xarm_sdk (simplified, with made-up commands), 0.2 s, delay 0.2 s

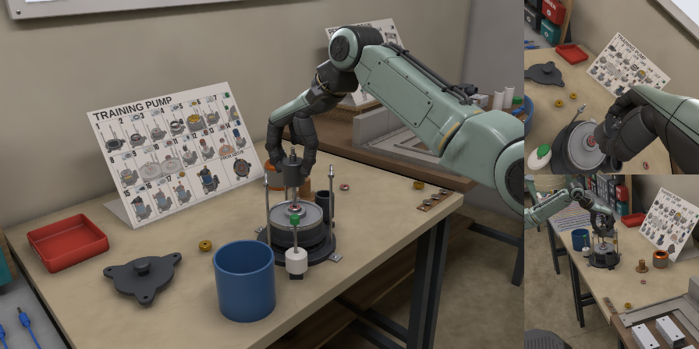R 538 42 186, 0 0 -100, 97 23 0, 37, tips 20 27 148, 31 83 151, 8 83 149, -13 52 68. Base. Camera -97 508 516, 78 -48 -40, -54 -84 -6
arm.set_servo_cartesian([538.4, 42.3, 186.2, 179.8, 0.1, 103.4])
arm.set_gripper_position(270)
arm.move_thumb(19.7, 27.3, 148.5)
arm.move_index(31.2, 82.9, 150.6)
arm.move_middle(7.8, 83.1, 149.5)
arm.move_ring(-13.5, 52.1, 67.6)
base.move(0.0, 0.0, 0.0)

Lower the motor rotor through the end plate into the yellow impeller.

arm.set_servo_cartesian([537.0, 41.8, 166.7, 179.8, 0.1, 103.4])
arm.set_gripper_position(162)
arm.move_thumb(23.7, 58.9, 138.8)
arm.move_index(28.5, 64.6, 145.5)
arm.move_middle(7.9, 70.2, 144.6)
arm.move_ring(-13.5, 52.2, 67.6)
